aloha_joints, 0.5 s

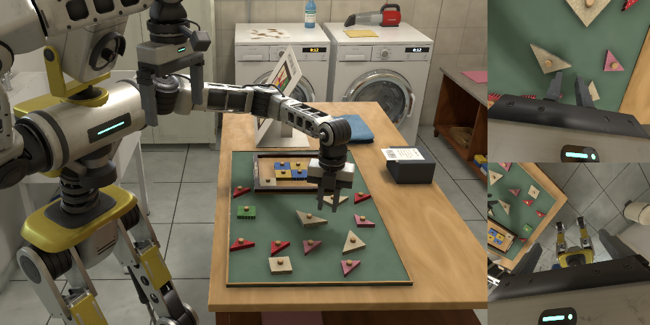R joints 150 14 -108 82 -33 99 -117, 340 -33 438, 0 0 -100, 0 -100 0, 110. L joints 67 56 -66 85 -103 94 -46, 486 348 73, -1 0 -100, 95 31 -1, 25. Torso joints 397. Base. Camera 876 -600 743, -50 72 -48, 83 56 -1
[1.166, 0.975, -1.143, 1.490, -1.797, 1.641, -0.799, 0.23, 2.624, 0.251, -1.892, 1.431, -0.577, 1.735, -2.049, 1.00, 0.397, 0.000, 0.000, 0.000]

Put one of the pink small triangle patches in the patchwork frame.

[1.295, 0.540, -1.196, 1.028, -1.896, 1.646, -0.739, 0.23, 2.624, 0.252, -1.892, 1.431, -0.577, 1.735, -2.049, 1.00, 0.397, 0.000, 0.000, 0.000]
